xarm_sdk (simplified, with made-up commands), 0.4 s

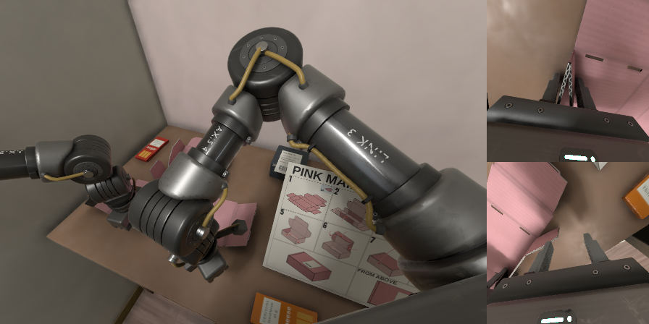R 312 22 72, 14 -6 -99, -90 -43 -10, 59. L 489 220 14, 5 -2 -100, 90 -44 6, 30. Base. Camera 124 -18 592, 68 -15 -71, -22 -98 0
right.set_servo_cartesian([312.3, 22.2, 72.4, -174.4, -6.5, -65.3])
right.set_gripper_position(458)
left.set_servo_cartesian([488.6, 219.9, 13.6, 176.6, -0.3, 63.9])
left.set_gripper_position(235)
base.move(0.0, 0.0, 0.0)

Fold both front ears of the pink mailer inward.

right.set_servo_cartesian([340.8, 12.3, 52.0, -171.6, -3.9, -83.8])
right.set_gripper_position(636)
left.set_servo_cartesian([491.5, 220.6, 5.3, 177.3, -0.3, 64.1])
left.set_gripper_position(236)
